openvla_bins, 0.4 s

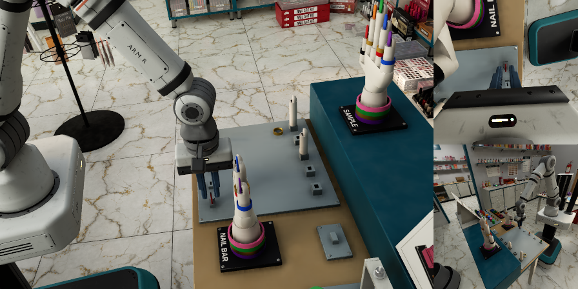R -14 99 881, 11 79 60, -99 13 2, 15. Camera 649, -12 -79 -60

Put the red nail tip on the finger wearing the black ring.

128 129 129 128 128 128 36
